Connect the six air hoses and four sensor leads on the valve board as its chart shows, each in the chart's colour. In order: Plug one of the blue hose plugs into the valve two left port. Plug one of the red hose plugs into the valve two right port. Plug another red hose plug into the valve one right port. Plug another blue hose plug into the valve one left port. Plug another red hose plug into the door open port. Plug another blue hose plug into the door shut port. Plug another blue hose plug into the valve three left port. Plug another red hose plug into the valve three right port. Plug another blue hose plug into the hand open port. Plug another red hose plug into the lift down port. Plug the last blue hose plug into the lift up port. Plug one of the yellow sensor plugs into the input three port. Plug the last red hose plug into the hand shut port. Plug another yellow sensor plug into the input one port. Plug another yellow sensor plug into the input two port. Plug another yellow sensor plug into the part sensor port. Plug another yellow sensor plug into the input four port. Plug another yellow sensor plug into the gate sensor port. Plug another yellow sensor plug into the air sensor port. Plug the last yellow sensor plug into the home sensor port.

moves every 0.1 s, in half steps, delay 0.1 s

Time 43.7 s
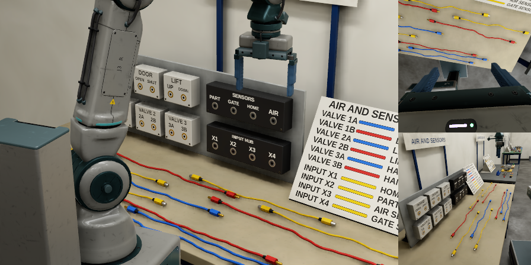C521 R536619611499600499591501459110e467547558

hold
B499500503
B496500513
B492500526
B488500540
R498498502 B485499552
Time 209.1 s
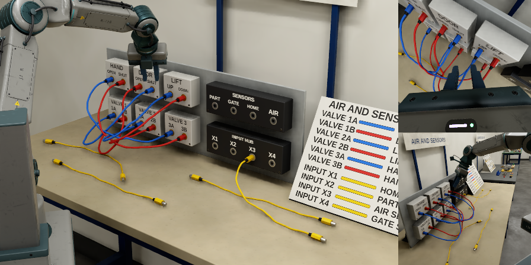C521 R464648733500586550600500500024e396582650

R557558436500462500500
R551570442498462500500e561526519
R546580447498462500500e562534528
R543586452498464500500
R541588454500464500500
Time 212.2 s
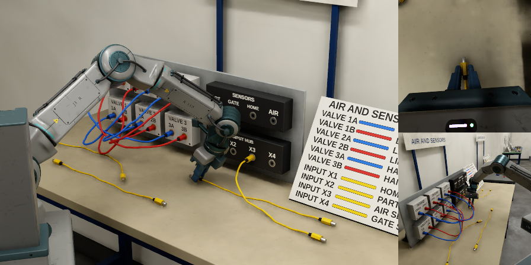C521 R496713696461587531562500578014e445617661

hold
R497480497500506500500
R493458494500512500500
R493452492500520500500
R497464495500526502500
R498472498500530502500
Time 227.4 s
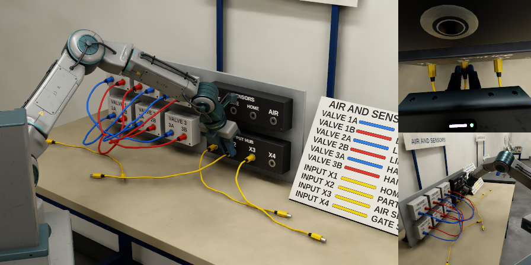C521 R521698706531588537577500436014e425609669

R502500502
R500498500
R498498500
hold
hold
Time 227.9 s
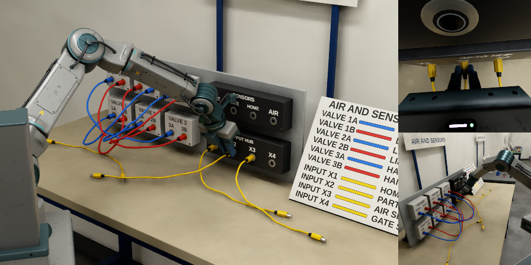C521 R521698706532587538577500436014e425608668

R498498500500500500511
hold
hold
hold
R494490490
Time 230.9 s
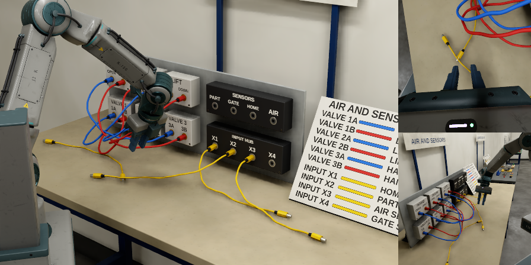C521 R451686691465587535570500571025e410580642

R423530526500462502500
R421530532500462500500
R423536533500462500500
R429544528500464500500
R441546518500470500500
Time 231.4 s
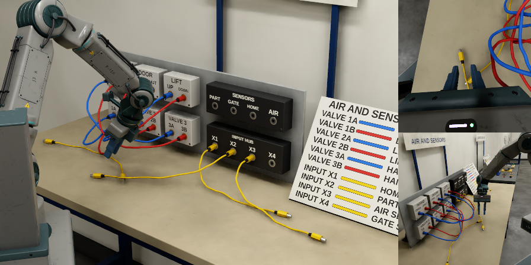C521 R431695698454587520541500591025e405583648

R455542509500476500500
R473530502500486500500
R489514502500494500500
hold
hold
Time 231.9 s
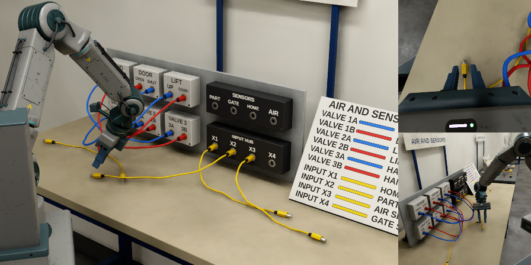C521 R422702700452587513527500596025e404587655

R500500500
hold
R500502500
R500516500497504493500
R502532498497508485500
R500534498497508485500e479506514
R500530498496506489500e481508514
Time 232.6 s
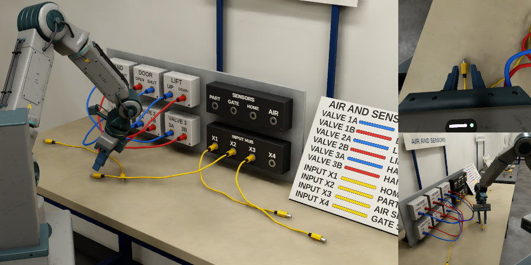C521 R422706700456589513529500596025e403587656

R500528500497504493500
R500526500
R500516500
hold
hold
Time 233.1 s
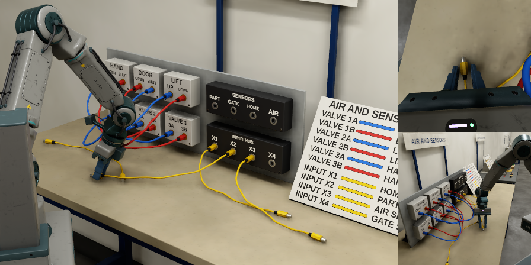C521 R422712700462591513532500595025e401590659

R500500500500500500475
hold
hold
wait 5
R502500500
hold
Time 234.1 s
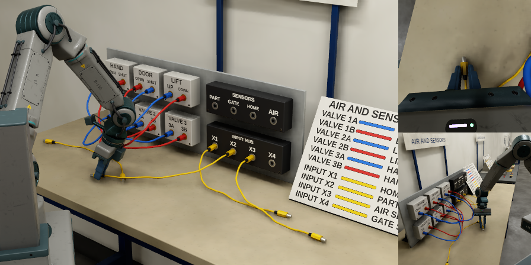C521 R422713700462591513532500595014e402590659

hold
hold
R506476499500504500500
R513454497500510500500
R515450497500520500500
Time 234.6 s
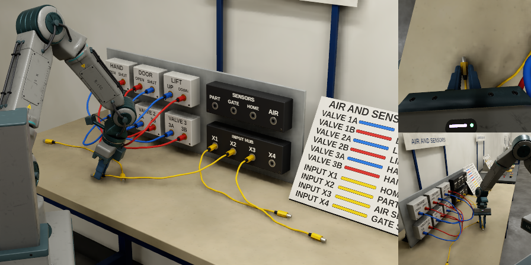C521 R423711700462591513533500594013e401589658

R515460497500528502500
R518466500500530502500
R520466500502532500500
R524466501502534500500
R529466500502536502500
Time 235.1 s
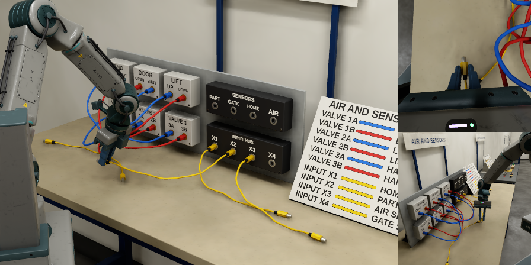C521 R428700700466591522555500584013e400583650

R535468499500538502500
R539468500502538500500
R543468501502538500500e494490482
R547470502502538500500
R549472502502538500500
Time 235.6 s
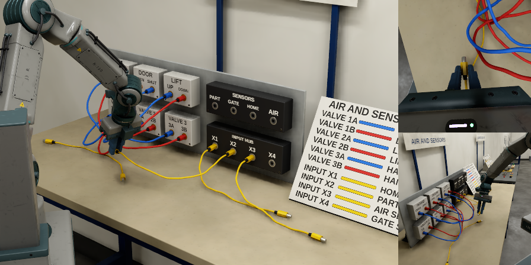C521 R437692700474591534580500560014e399579643

R549472500502540500500
R549470500502540500500
R549468502502538500500
R551464501502538500500
R553462501502540500500
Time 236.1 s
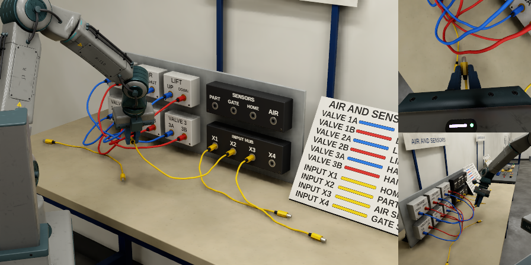C521 R450684700487590542596500529014e399577639

R551462501504540501500
R551462501504538501500
R555460500502538498500
R557460500502540498500
R562462499502540498500e491504512
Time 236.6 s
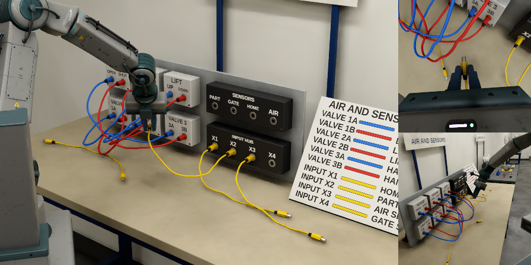C521 R464674700503589546600500493014e397575636

R566464498502538498500e493508521
R569466501502538498500e498512526
R573470501504538499500e503516533
R578476509504538499500
R580486517502538498500
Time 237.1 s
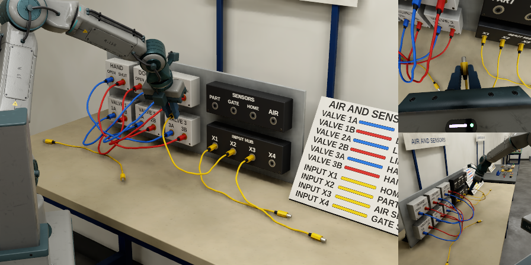C521 R482665700520588544591500459014e397578642

R572498528503534497500
R560506535503526497500
R547510539502516498500
R538512535
R522508521
